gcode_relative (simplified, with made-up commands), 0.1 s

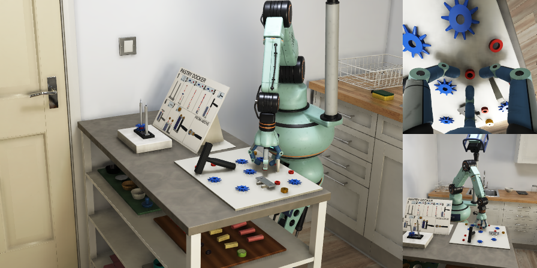R 315 308 881, 0 0 -100, -43 90 0, 38, tips 0 -28 132, 23 14 133, -23 13 133. Base. Camera 1498 1942 1717, -46 -82 -33, -88 48 1

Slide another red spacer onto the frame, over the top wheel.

G91 G1 X0.2 Y0.3 Z-2.3 A0.0 B0.0 C0.0 S31.4
M100 (thumb) 0.0 -2.4 0.0
M100 (index) 1.2 0.5 -0.6
M100 (middle) -0.8 1.2 -1.0
